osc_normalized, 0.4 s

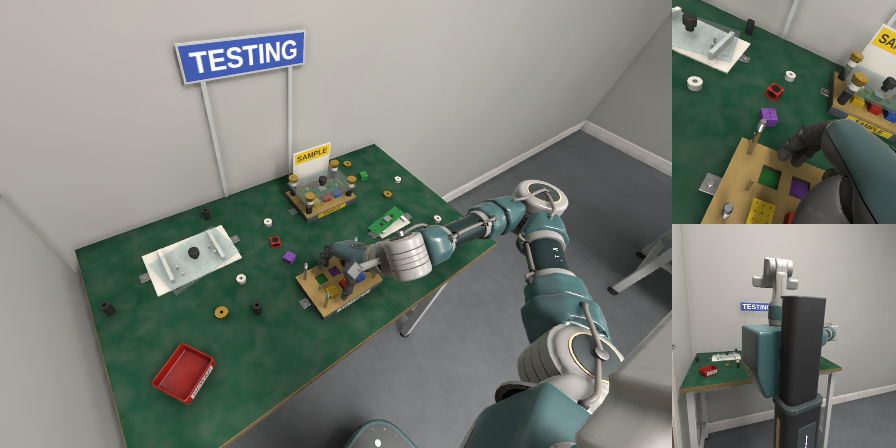R 449 -144 852, 8 24 -97, 96 -27 1, 77, tips 15 0 124, 24 90 126, 6 94 125, -10 40 66, -21 39 59. Base. Camera 245 173 1460, 39 -54 -75, -73 -68 12

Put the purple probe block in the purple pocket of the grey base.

[0.165, -0.111, 0.059, -0.071, 0.031, -0.293, 0.13, 0.000, 0.091, 0.000, 0.000, -0.076, -0.001, 0.000, -0.095, -0.001, 0.000, 0.000, 0.000, 0.000, 0.000, 0.000, 0.000, 0.000, 0.000]
